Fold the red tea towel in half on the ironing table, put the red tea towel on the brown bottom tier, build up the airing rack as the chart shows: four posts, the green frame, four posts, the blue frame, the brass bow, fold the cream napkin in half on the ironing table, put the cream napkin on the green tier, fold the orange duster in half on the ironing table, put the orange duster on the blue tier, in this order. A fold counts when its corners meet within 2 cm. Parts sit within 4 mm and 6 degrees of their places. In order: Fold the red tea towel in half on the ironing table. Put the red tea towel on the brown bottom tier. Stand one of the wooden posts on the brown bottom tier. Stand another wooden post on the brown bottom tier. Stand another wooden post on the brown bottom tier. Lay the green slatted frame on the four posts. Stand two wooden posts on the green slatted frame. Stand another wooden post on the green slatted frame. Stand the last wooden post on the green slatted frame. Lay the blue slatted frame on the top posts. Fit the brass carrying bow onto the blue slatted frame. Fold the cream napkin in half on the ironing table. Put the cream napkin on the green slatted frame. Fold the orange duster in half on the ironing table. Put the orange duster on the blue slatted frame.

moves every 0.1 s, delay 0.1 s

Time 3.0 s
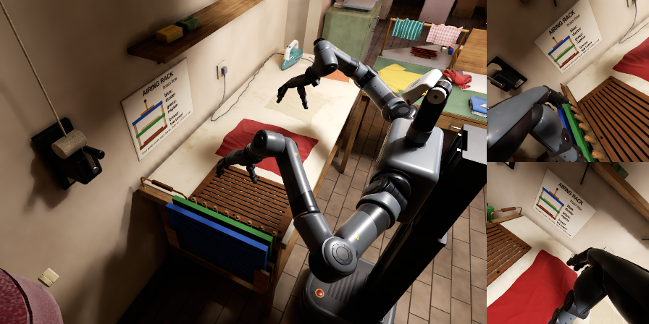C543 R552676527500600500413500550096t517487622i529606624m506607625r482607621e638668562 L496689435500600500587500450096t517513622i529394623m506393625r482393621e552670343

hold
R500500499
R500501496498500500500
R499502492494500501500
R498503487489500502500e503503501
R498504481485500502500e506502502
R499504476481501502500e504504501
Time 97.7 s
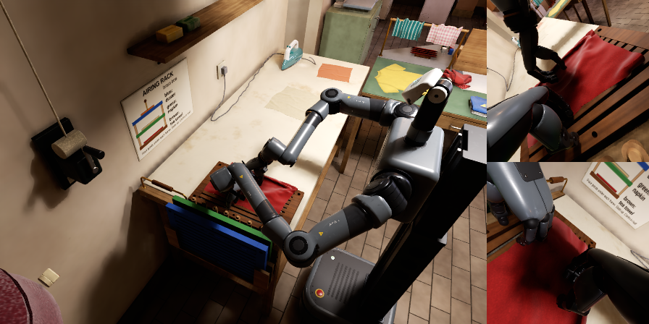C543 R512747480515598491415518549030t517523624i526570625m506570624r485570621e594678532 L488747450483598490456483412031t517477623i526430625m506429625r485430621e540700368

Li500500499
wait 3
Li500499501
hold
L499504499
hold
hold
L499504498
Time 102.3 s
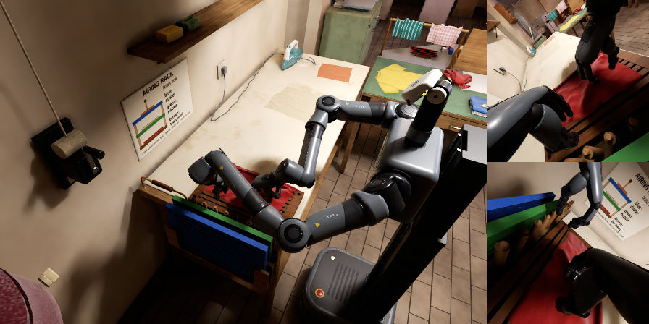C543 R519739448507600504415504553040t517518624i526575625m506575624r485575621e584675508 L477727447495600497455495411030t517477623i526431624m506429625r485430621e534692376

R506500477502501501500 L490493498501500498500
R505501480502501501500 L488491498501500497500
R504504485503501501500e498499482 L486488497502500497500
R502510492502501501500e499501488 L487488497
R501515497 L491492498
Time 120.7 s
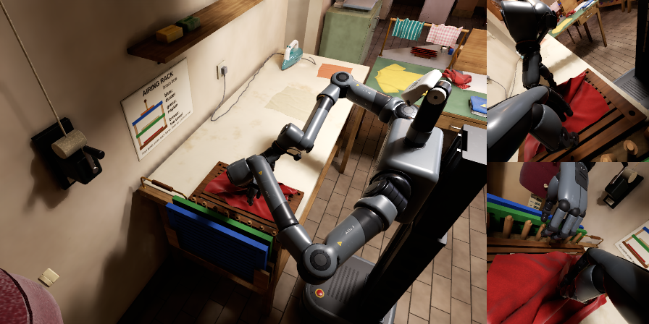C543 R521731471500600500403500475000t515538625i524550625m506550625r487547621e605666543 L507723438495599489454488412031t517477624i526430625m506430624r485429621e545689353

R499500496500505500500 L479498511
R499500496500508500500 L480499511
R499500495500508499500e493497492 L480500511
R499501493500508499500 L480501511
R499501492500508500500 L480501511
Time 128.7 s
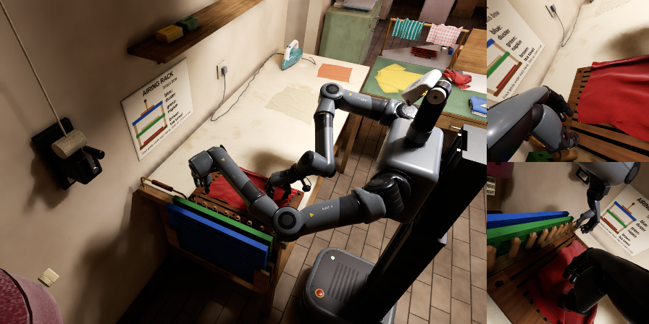C543 R533732448499600500403499526030t517523624i526570624m506570625r485570621e591668525 L462732460503599489527488404031t517477624i526430625m506430624r485429621e532692384

R501500504
hold
hold
hold
R502499503500496500500t500495500i500505500m500505500r500505500 L503499504500501500500t500506500i501494500m500494500r499494500
R504499507500492500500t500489500i501511500m500511500r499511500 L507499509501503500500t500512500i501489500m500489500r499489500
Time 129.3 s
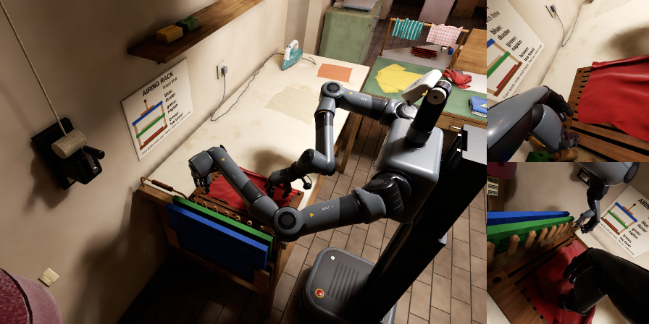C543 R534732449500600500403500523032t516523624i526571624m506571625r485571621e592668527 L463732460503599489527488404033t517477624i526429625m506429625r485428621e532692385

R506500511500489500500t500488500i501512500m500512500r499512500 L510498515501506501500t500512500i501489500m500488500r499489500
R508500513500487500500 L512498518501507501500
R508499513500486500500 L513499518501507500500m500497500r500497500
R507500513500486500500 L513499518502507500500
R507500512500486500500 L513499518502507500500i500499500r500499500
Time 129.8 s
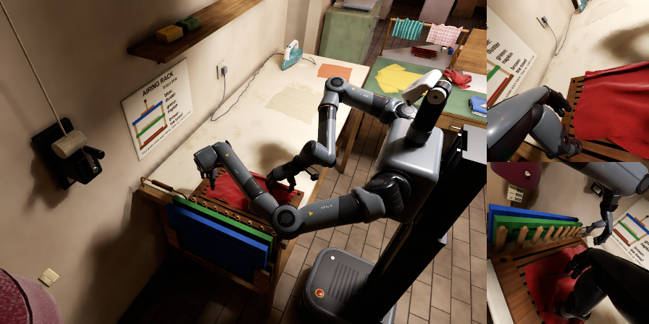C543 R538732456500600500400500499055t516511624i527583624m506583625r484583621e599667538 L469731469501600491515491402055t517489624i527418625m506417625r484418621e532693388

R507500511500486500500e516494518 L513499518502507500500
R507500511500486500500 L513500519502507500500
R507499512500486500500 L513500519501507500500
R507500511500486499500 L513500519501507500500
R507500511500486499500 L512500519502507500500
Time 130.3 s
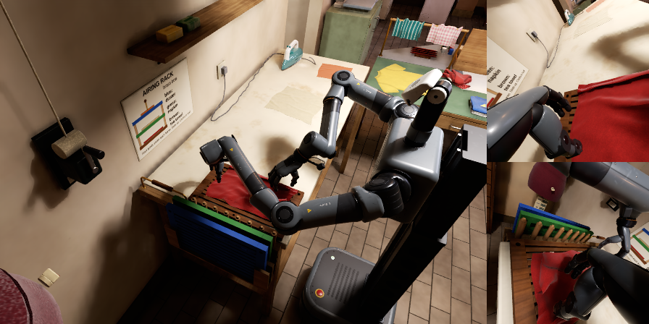C543 R542732462500600501404500472055t516511624i527583624m506583625r484583621e608664547 L476731480500600493501493400056t517489623i527417625m506417625r484417621e532694393

R507501510499486500500 L512501519502508500500
R506501509499486500500 L512501519501508500500
R506502509500486500500 L512503520501508500500
R506503510500486500500 L512505519502509500500
R506505509500486499500 L513506519502509500500
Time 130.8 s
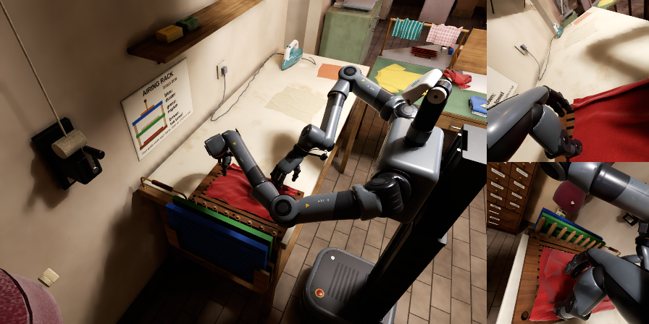C543 R545733466499600500414499449055t516511624i527583624m506583625r484583621e615662551 L482732489499600496487496401056t517489624i527417625m506417625r484417621e532695399

R505506508500486500500e507489502 L512506520501509500500
R505507508500486500500e505488500 L512507520501509499500
R506507508500486500500e504491500 L512508519501509499500
R505506507500487500500 L511508518502508500500
R504506506500489500500 L509508516502506500500
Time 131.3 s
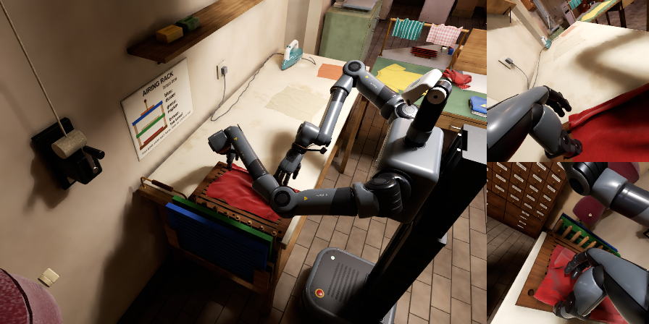C543 R548737471499600500432499426055t516511624i527583624m506583625r484583621e619657553 L490737501500600499469499405056t517489624i527417625m506417625r484417621e534695410

R503504504500492500500 L507506511501505500500
R502503502500494499500 L505504507500504500500
L502502504
hold
hold
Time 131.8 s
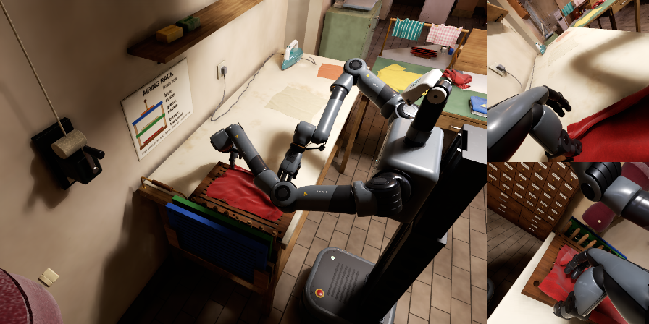C543 R549738472500600499440500420055t516511624i527583624m506583625r484583621e619655552 L492739505500600500463500407056t517489624i527417625m506417625r484417621e535696414

hold
R500501499t500506500i500495500m500495500r500495500 Lt500495500i500505500m500505500r500505500
R499502497500499500500 L501501500501501500500t500492500i500504500m500502500
R497502496i500495500m500495500r500495500 L501503501t500498500i500502500m500502500r500502500
R496503495500498501500t500501500i500499500m500499500r500496500 L500504501500501500500t500497500i500502500m500501500r500501500
R497504494t501506499i500496500m500498500 L500504501500502500500t501489498i499507499m500505499r500501500
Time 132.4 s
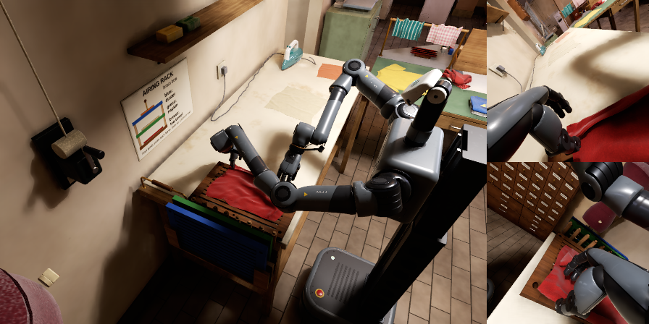C543 R548739471500600500440500420045t516516624i526578624m506578625r485578621e618656552 L492740505500600500463500407048t517485624i527421625m506420625r485421621e535696414

R498505494500498500500t500501500i500498500m500498500 L500504501501502500500t500498500i500501500m500501500
R497505495500498500500t501505500i500497500 L500505501501502500500t500502500m500501500
R497505496500498500500t501510498i500494499m500496499 L500506500501502499500
R498506497500498500500t500499500i500500501m500499500 L500506500501502499500i500499500
R499507498500498500500i500501500 L500506500501502500500
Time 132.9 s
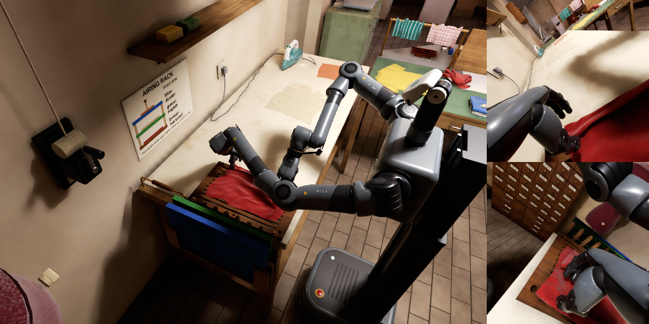C543 R547742468500600500444500417033t518524623i526573624m506575624r485576621e614658550 L492742505501600502459502409045t517483623i526422625m506422624r485422621e535696416

R500507499 L501507500500502500500
R500507500i500501500m500501500 L501507500
R500507500 L500506500
R500506500 L500505500
R500504500 L500504500
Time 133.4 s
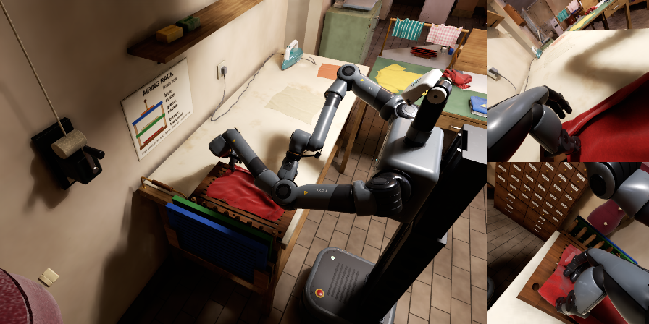C543 R547746468500600500445500416041t517518624i526575625m506575624r485576621e613660549 L492746506501600502457502410046t517484623i526422624m506422624r485422621e536697418

R500503500
L500501500
hold
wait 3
R500501500 L500501500
R500502500 L500502500
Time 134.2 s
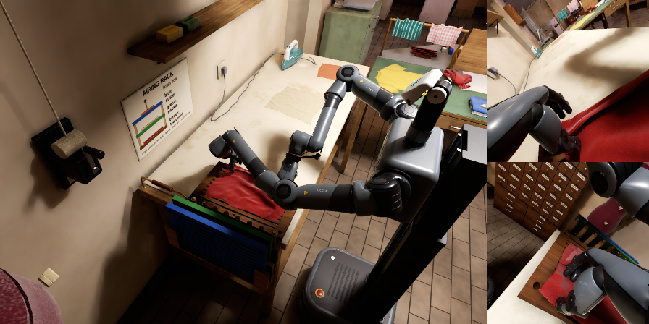C543 R547747468500600500445500417041t517518624i526575625m506576624r485576621e612661549 L492747506501600502457502410046t517484623i526422624m506422624r485422621e536697418

R501503500 L501503500
R501503500 L501503500
R500503499 L500503499
hold
R500503500
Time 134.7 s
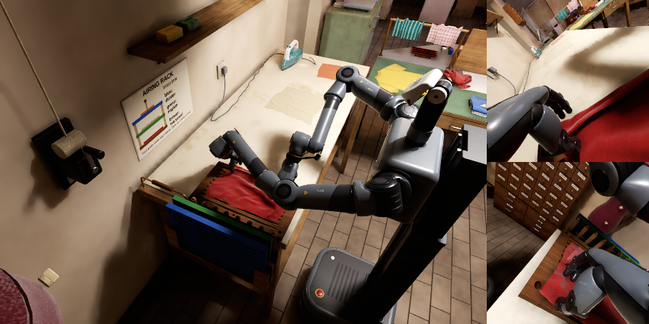C543 R547748468500600500445500417041t517518624i526575625m506576624r485576621e612662549 L492748506501600502457502410046t516484623i526422624m506422624r485422621e537698418

hold
Rt500501500i500501500 L500503500
Lt501501501
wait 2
Rt500505500i500495500m500495500r500495500 L499504499t500495500i500505500m500505500r500505500
R499503499 L499503497
R498503497t500505500r500495500 L498503497t500495500m500505500r500505500
R498503497t500505500i500495500m500495500r500495500 L498503497t501495500i500504500m500505500r501506500
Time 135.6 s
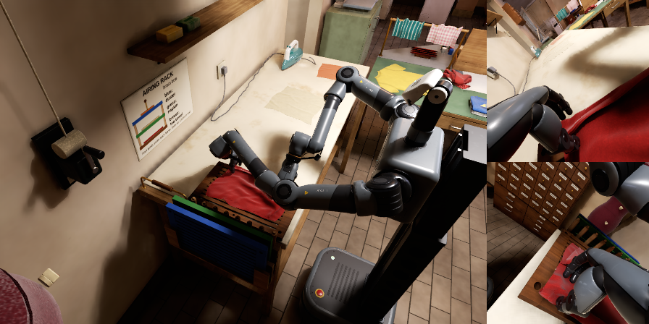C543 R546748467500600500445500417035t516520624i526571625m506571624r485572621e612662549 L492748505500600502457502410039t516482624i526426624m506426624r485426621e537698418

R498503498i500495500m500495500r500495500 L498503497t501495500i500504500m500505500r501506500
R498502498t501505500i500495500r500495500 L498503497t500495500i500504500m500505500r501506500
R498502498t501505500i500495500m500495500r500495500 L498503497t500495500i500504500m500505500r501506500
R498502497t501505500i500495500m500495500r500495500 L498503497t500495500i500504500m500505500r501506500
R499503497t500505500i500495500r500495500 L498504497t500495500i500504500m500505500r501506500
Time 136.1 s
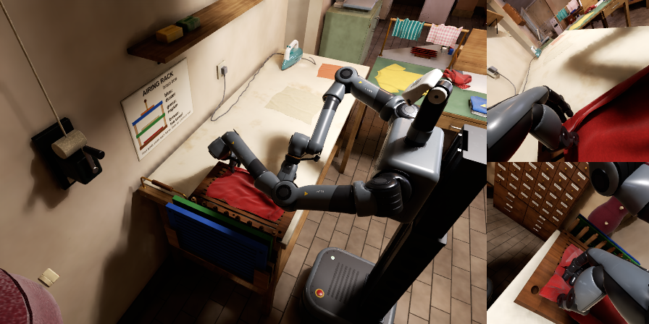C543 R545748466500600500445500416023t517525624i525564625m506565624r486564621e611663548 L491748504501600502457502410027t517475624i525432624m506434624r486435621e536698417

R499503498t500505500i500495500m500495500r500495500 L498503497t500495500i500504500m500505500r501506500
R499502498t500506500i500495500m500495500r500495500 L498503496t500495500i500504500m500505500r501506500
R498503498t500507499i500495500r500495500 L498504496t500495500i500504500m500505500r501506499
R498503497t500508499i499495500m500495500r500495500 L498503497t500495500i500504500m500505500r501506499
R498503497t501503499i500495500m500495500r500495500 L498503497t500495500i500505500m500505500r501506500
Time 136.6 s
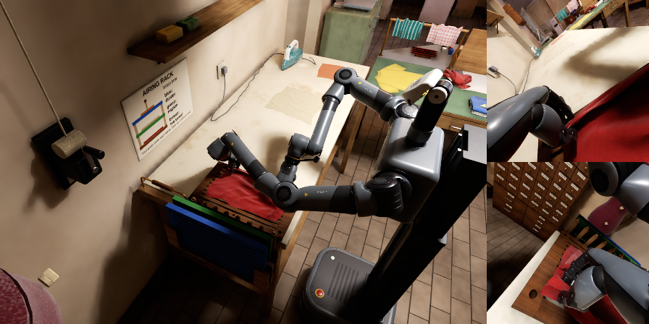C543 R545748464500600500445500417012t516528624i524557625m506558624r487557621e609663547 L490748502501600502457502410013t517469624i525438625m506441625r487444621e536698416

R497502498i499495500m500495500r500495500 L497504497t500494500i500505500m500505500
R498502498i500495500m500495500r500495500 L498503497t500494500i500505500m500505500r500505500
R499503498i500495499m500495500r500495500 L499503498t500495500i500505500m500505500r500504500
Rm500495500r500496500 L499504499t500494500i500505500m500506500
Rt501508498i500497499m500499499 Lt500493500i499506500m500506500r500502500
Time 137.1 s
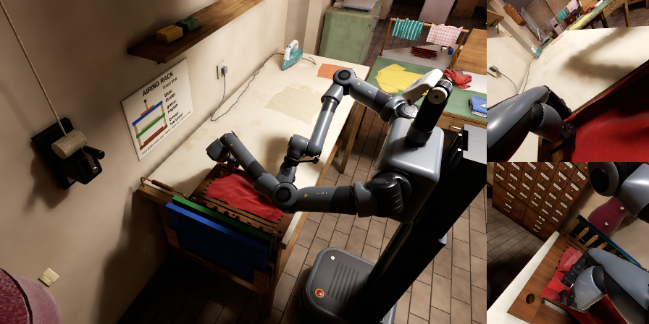C543 R544748463500600500445500416003t517530624i524548624m506550625r487549621e608664547 L490747501501600502457502410000t517462624i524444625m506447626r487451621e536698415

Rt502519495i499493497m500497498 Lt499498499i499507499
Rt503528490i499487494m500495496 L499504500i499508498m500504498
Rt504528489i499485493 L499504499t501484495i499510497m500508496
Rm500494497 Lt502472490i499514494m500510495
Rt504527489m500493497 Lt504464484i499518491m500512493
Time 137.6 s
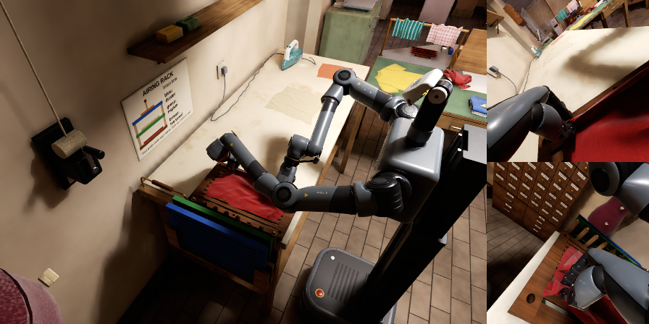C543 R544748463500600500445500417000t516535623i524548624m506549624r487548621e608664547 L490747501501600502457502410000t517461625i524447626m506449627r487453621e536698415

Ri499483492
Rt504528488m500492496 Lt504467485
Lm500513493
hold
Rm500492496
hold
R499500500 L499501499
R499495500 L498497498499500501500
R499489499 L498492498498499501500
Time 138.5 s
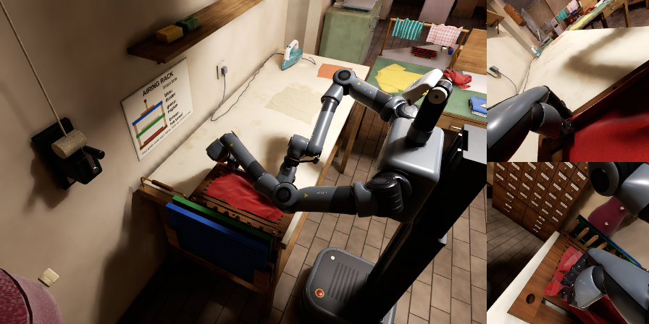C543 R544748463500600500445500417000t516535623i524548624m506549624r487548621e608664547 L490747501501600502457502410000t517459624i524445626m506448627r487453621e536698415

R499482497 L498484497
R499478497 L499479497
R499477497 L499477497500499500500
R499478498 L498478497
R499478499 L498478498499499500500
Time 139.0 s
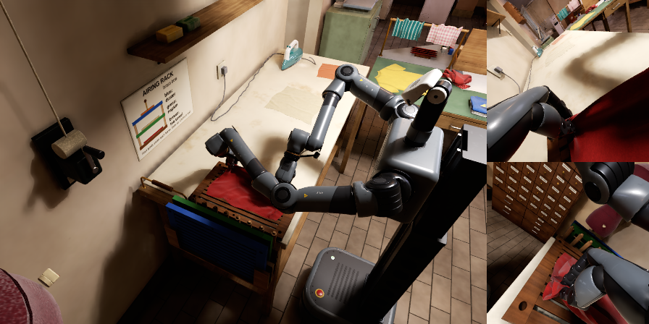C543 R543739462500600500445500417000t516535623i524548624m506549624r487548621e609658546 L489739499500600500458500409000t517459624i524445626m506448627r487453621e534695413

R499478500e504484498 L499478499500498500500
R500477500e504485498 L499478499500498500500
R500477501 L499477499500498500500
R500478502 L499477500500497500500
R500478503 L499478501500496500500
